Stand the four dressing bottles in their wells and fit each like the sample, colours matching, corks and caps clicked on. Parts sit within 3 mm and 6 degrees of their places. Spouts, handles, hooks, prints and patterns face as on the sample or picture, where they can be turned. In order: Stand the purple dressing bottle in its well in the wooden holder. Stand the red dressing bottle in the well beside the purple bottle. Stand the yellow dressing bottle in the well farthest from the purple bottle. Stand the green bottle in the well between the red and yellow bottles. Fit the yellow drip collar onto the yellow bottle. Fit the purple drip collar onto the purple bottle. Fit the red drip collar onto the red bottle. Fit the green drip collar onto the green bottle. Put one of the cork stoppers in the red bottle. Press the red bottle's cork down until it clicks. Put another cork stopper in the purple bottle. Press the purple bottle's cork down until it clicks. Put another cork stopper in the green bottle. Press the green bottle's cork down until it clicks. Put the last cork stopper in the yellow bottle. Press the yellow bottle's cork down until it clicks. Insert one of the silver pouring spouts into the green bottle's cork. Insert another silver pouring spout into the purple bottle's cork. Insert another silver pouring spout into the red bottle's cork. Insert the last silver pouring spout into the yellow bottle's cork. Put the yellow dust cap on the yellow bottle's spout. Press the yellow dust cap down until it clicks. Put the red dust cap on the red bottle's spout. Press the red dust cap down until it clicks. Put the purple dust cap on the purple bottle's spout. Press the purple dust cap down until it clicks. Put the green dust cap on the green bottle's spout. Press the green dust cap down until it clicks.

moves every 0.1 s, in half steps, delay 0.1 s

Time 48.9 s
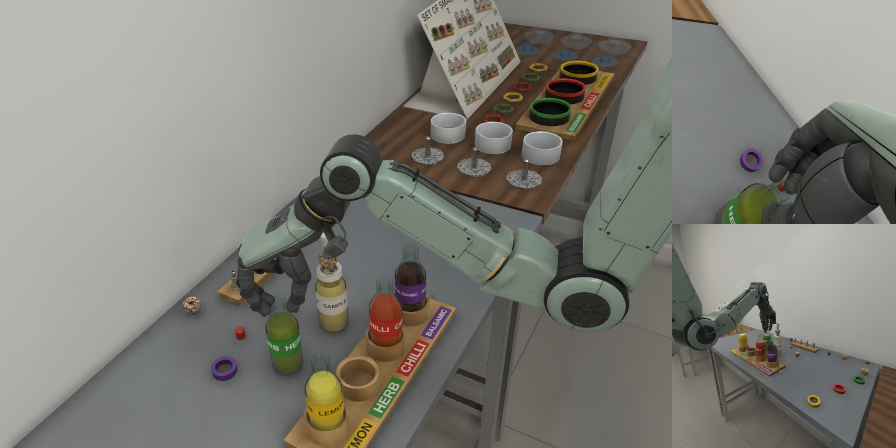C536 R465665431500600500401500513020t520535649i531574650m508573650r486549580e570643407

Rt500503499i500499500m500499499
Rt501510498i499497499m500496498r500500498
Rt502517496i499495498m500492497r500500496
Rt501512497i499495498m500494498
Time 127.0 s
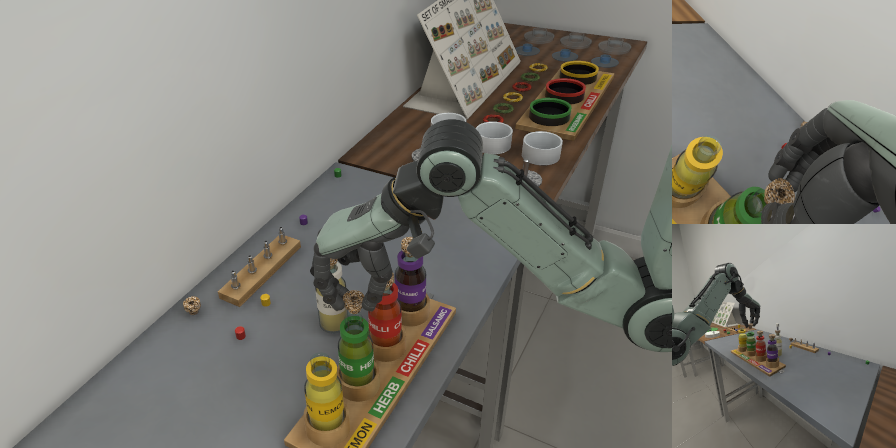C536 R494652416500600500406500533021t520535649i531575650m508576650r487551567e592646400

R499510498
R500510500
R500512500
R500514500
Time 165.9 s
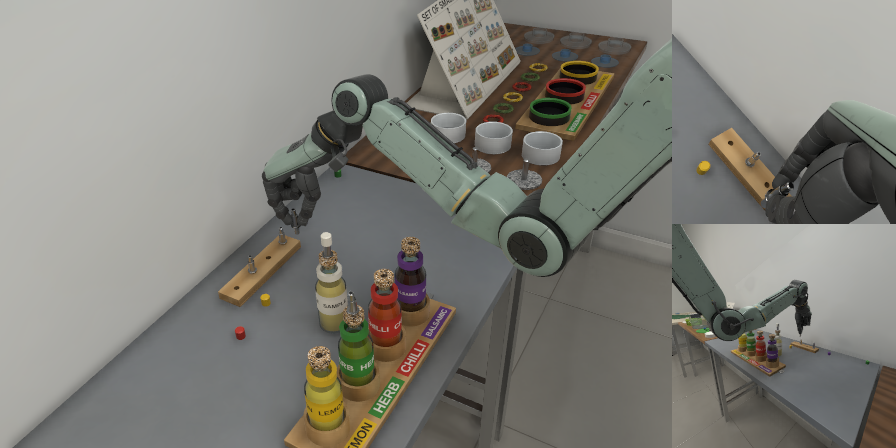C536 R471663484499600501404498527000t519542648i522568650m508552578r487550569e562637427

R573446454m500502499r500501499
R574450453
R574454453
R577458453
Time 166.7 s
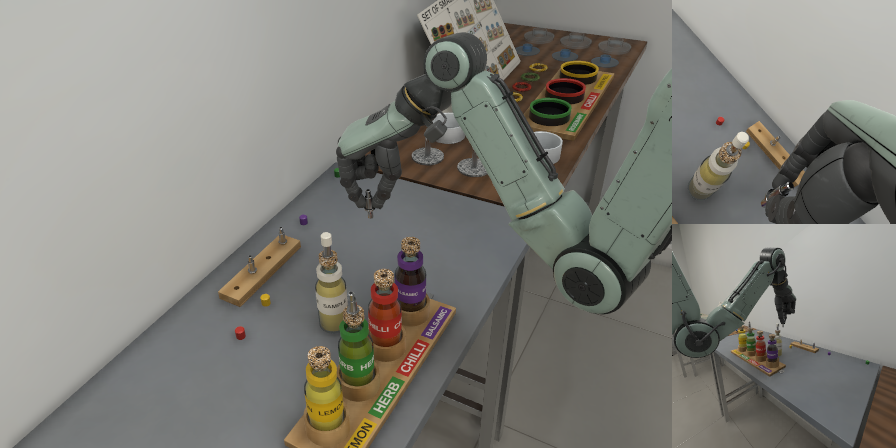C536 R504642463499600501404499527000t519542648i522568650m508554576r487552567e579644415

R561512465
R536524478499500498500
R516526491
R506516498
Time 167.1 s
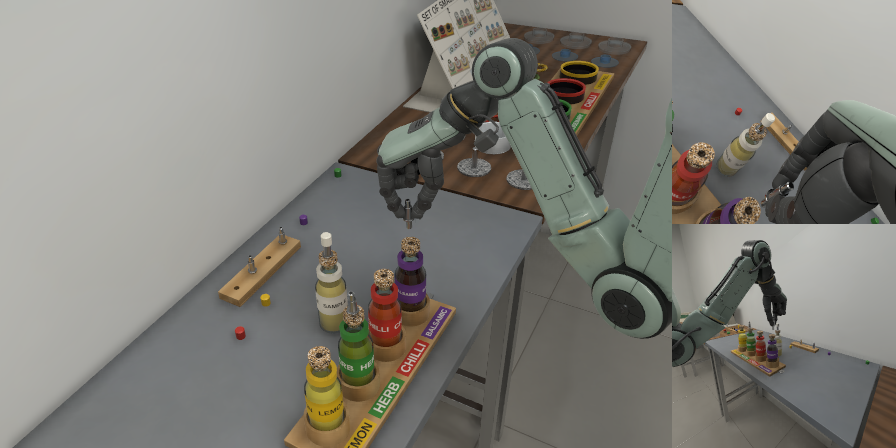C536 R518644455499600501404499527000t519542648i522568650m508554576r487552567e590646404

R500506500499500498500
hold
R500500500
R502502499501500502500
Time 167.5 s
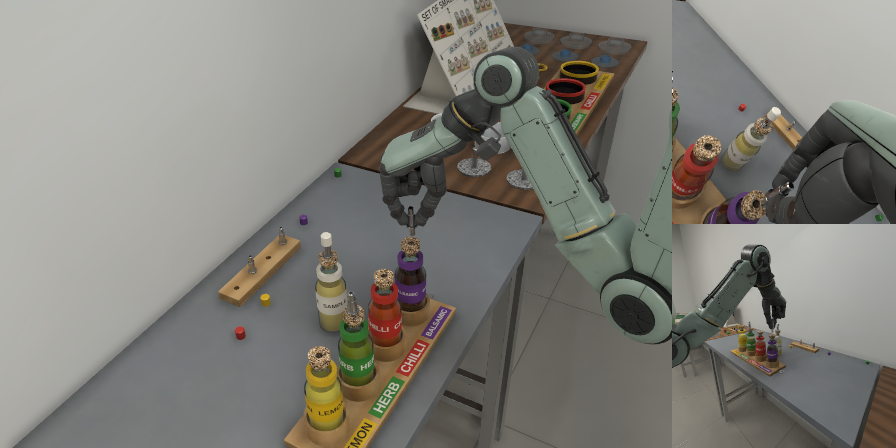C536 R518646455500600500404500527000t519542648i522568650m508554576r487552567e590646403

R499508496502500506500
R498514494500500507500
R499512496t503511497
R499508498500500503500
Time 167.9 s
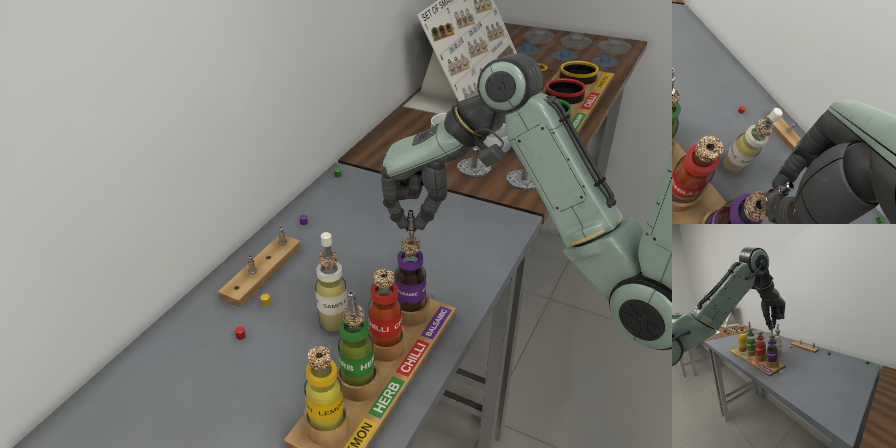C536 R518648454497600500404497527000t519542648i522568650m508554576r487552567e593646400

R500508500
R500508500
R500508500
R500506500
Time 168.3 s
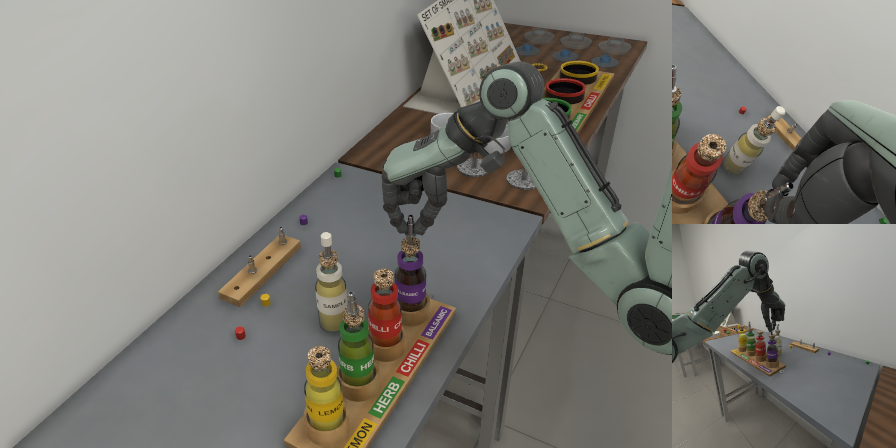C536 R518649454496600500404496527000t520542648i522568650m508554576r487552567e594646399

hold
hold
R500506500
R500510500
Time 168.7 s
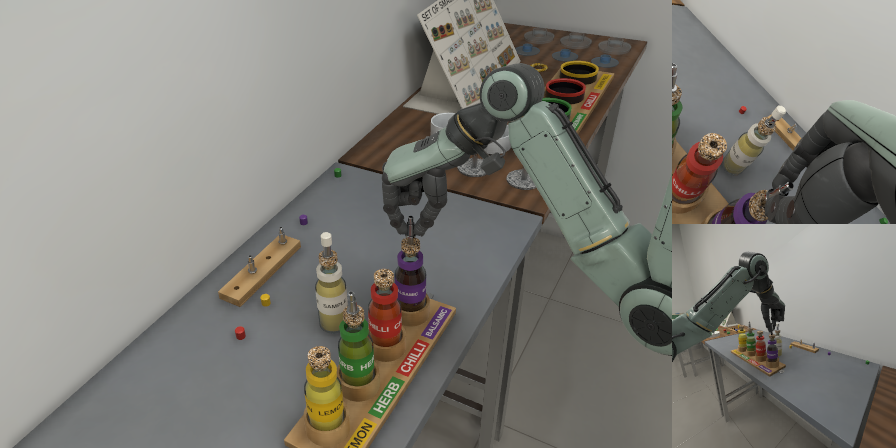C536 R518650454495600500404496527000t520542648i522568650m508554576r487552567e595646398

R500514500
R500516500
R500518500
R500522500
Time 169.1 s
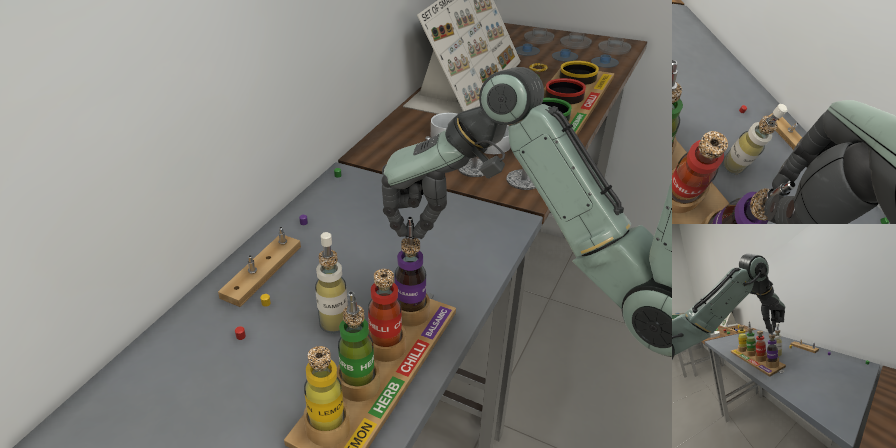C536 R518651454495600501404495527000t520542648i522568650m508554576r487552567e595646398

R500526500
R500526500
R500522500
R500518500
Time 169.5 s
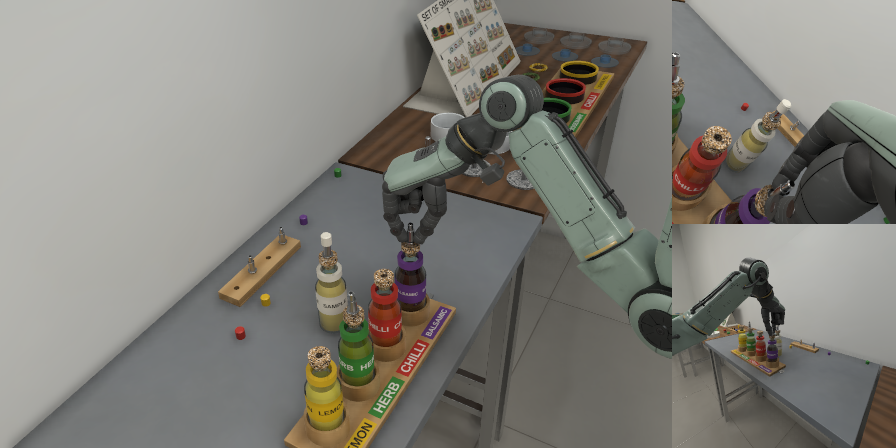C536 R518654454495600501404495527000t520542648i522568650m508554576r487552567e597646396

Rt501512497
R500518500
hold
hold
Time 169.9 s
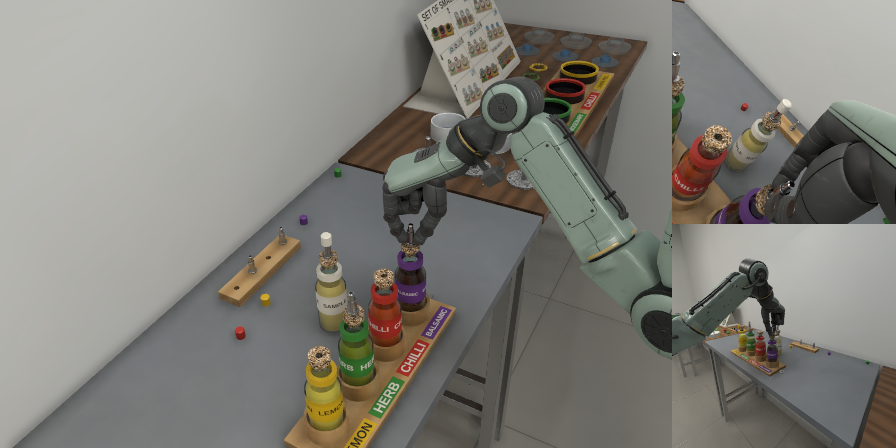C536 R518654454495600501404494527000t520542648i522567650m508554576r487552567e597646396

R500510500t501506498i501494498
R500502500t501500500i500499500
R500502500t500499500i500501500
R500502500
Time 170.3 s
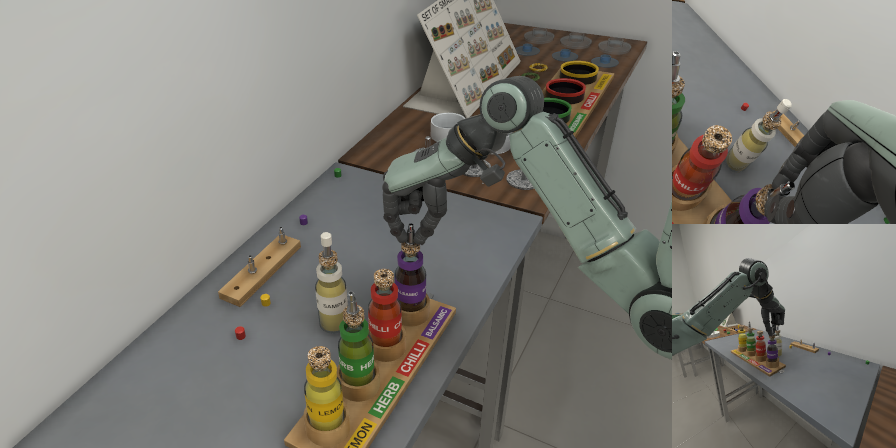C536 R518654454495600500404495527001t520541648i522568650m508554576r487552567e597646396

Rt500499500i500501500
Ri500501500
R500500500
R500486500t500497500i499504500
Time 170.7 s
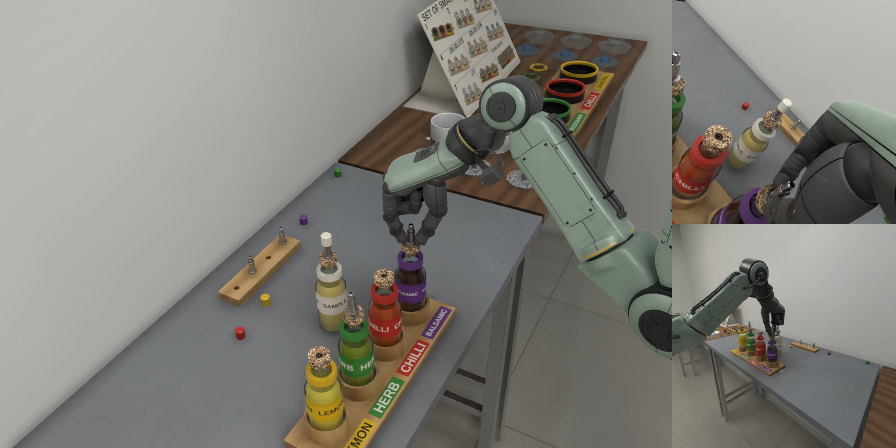C536 R518654454496600500404496527003t520540649i522570650m508554576r487552567e597646396

R500468500t500493500i498510500m500501504r500498505
R497452502t500490500i498512500m500498508r500497507
R492442506t500491500i499510500m500496507r500498509
R472448519t500495500m499499507r500499507
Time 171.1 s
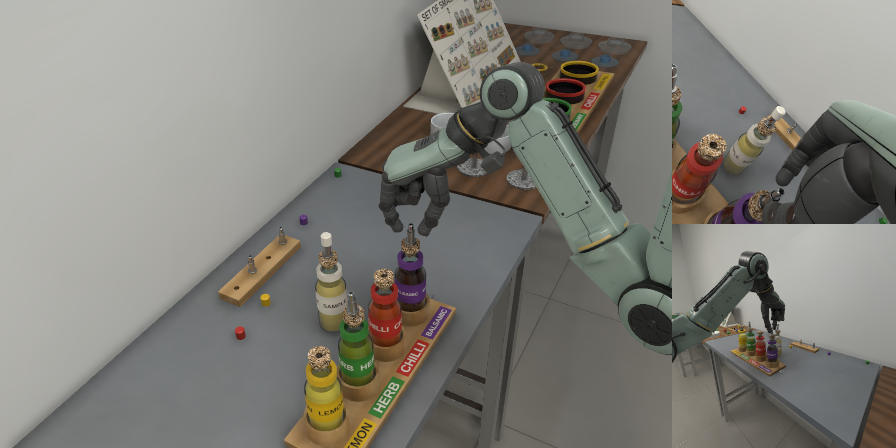C536 R518648454495600501404495527014t520533649i520578650m509554580r487549572e594646400

R451466534500502497500r500500505
R433490547499502496500m500501504
R422508557
R421522562499500498500m500500502r500500501
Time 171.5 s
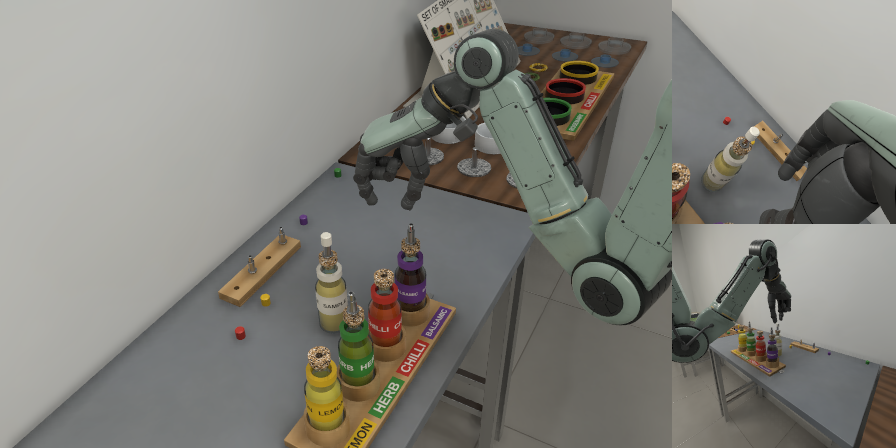C536 R506640463498600500404498528021t520528649i520584650m508553587r487549579e578644416

R427530563500500497500m500500502
R429536562
R429542562
R433548561503500500500
